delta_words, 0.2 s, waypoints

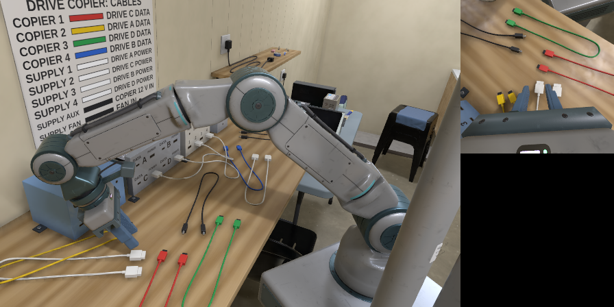R -180 490 533, 45 88 15, 30 1 -96, 33. Base. Camera 548, 3 47 88, 100 -6 0

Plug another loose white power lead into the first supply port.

R down 20 near 2 tipaway 0 open 2
